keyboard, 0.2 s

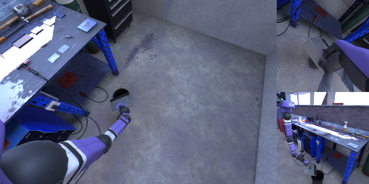R -189 1015 192, 5 100 -8, -69 9 72, 0, tips 17 43 121, 22 58 122, 4 50 123, -11 48 117, -27 52 107. Base. Head 83 69. Camera 1497, 0 93 36, 100 0 0

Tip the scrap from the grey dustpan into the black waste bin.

> d5 f1 w13 k5 q3 l3
